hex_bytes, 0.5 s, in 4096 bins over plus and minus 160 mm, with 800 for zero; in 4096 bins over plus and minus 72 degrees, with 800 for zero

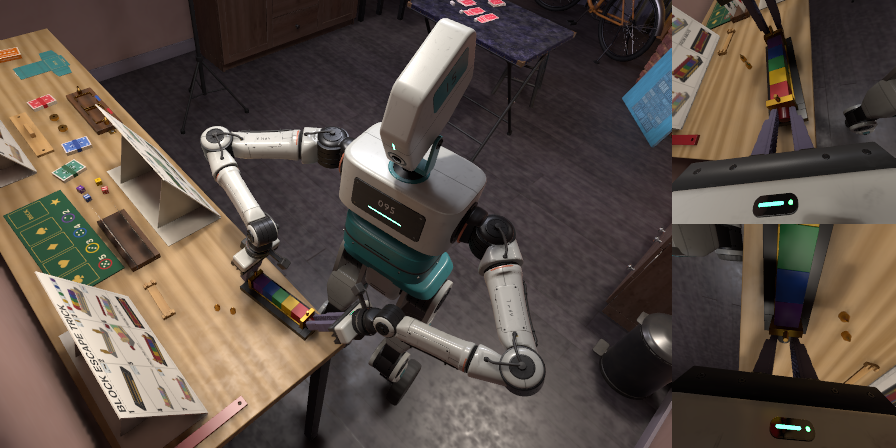R -157 1150 777, -20 96 18, -66 0 -75, 23. L 39 1145 623, -65 68 33, 61 21 77, 21. Base. Camera 1192, 6 76 65, 100 -8 0

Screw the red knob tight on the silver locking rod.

8007F88047F87FC7F1BD98118067FF836800825B96800800800
